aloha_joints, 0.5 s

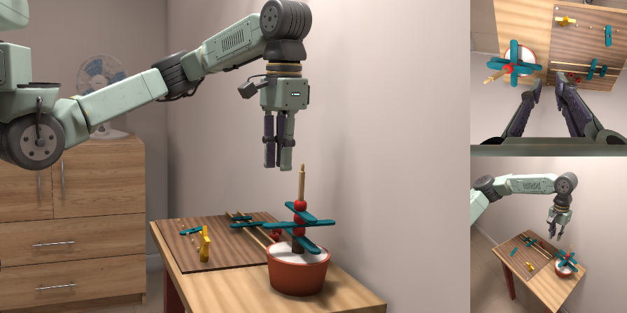R joints -31 109 73 96 69 104 100, 684 -167 196, 1 0 -100, -18 98 -1, 25. Torso joints 582. Base. Camera 392 -959 353, 25 95 -18, 97 -25 3
[-0.549, 1.900, 1.269, 1.671, 1.210, 1.814, 1.746, 0.21, 0.582, 0.000, 0.000, 0.000]

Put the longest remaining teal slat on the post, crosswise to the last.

[-0.823, 1.813, 1.331, 1.866, 1.268, 1.719, 1.928, 0.21, 0.583, 0.000, 0.000, 0.000]
